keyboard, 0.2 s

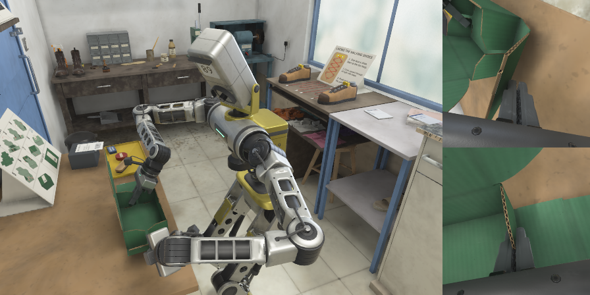R -338 705 905, -54 81 -23, -39 0 92, 2. L -202 670 624, -47 66 59, 35 75 -56, 3. Base. Camera 1563, -1 48 88, 100 1 0

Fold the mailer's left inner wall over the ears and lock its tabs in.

R> x2 L> a12 r12 w10 k6 q5 j4 z40
